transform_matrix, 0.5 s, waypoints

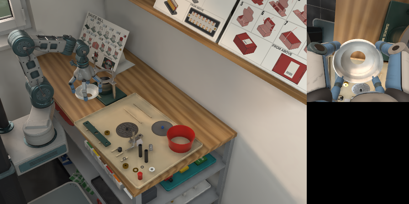R 387 126 139, 0 0 -100, 84 -54 0, 120, tips 0 -69 157, 70 0 158, 0 70 158, -70 0 158. Base. Camera -220 -1282 1263, 47 62 -63, 80 -60 1
matrix: 0.541 0.841 0.004 0.387 0.841 -0.541 0.000 0.126 0.002 0.004 -1.000 0.139; gripper: 0.120; thumb: 0.000 -0.069 0.157; index: 0.070 0.000 0.158; middle: 0.000 0.070 0.158; ring: -0.070 0.000 0.158
base: 0.000 0.000 0.000

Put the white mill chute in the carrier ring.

matrix: 0.434 0.901 -0.002 0.453 0.901 -0.434 0.004 0.191 0.003 -0.004 -1.000 0.207; gripper: 0.106; thumb: 0.000 -0.051 0.157; index: 0.044 0.000 0.157; middle: 0.000 0.042 0.157; ring: -0.043 0.000 0.157
